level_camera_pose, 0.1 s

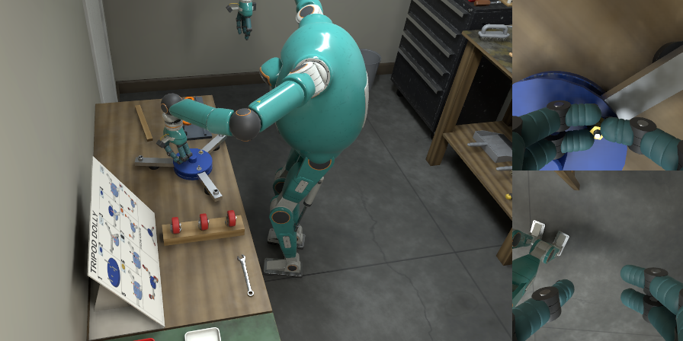R -2 977 2021, 0 100 0, -35 0 94, 40, tips 0 -29 145, 12 28 146, -12 28 146. L -225 1149 1354, 1 100 -1, -80 2 60, 2, tips 0 11 129, 12 -6 130, -12 -10 131. Base. Camera 1187, 3 66 75, 100 -5 0
R499744755500600500465500594040t500500500i500500500m500500500 L444787588501600499420502560002t500500500i500500500m500500500 B500500500

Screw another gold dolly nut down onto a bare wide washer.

R499744755500600500465500594039m500501500 L444787588501600499423501564000t500495498i500503499m500506496
